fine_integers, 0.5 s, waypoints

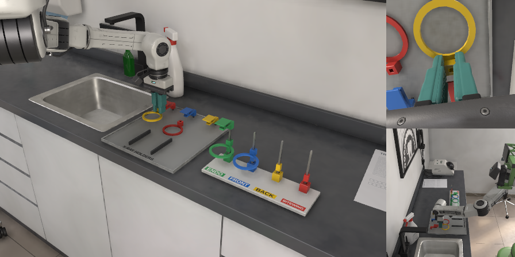R 861 170 48, 0 0 -100, -8 100 0, 14. Base. Camera 27 -685 647, 67 56 -50, 65 -76 1
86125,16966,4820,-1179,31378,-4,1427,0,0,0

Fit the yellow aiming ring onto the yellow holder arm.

85531,886,16074,-1186,31388,-35,25,5,19,0
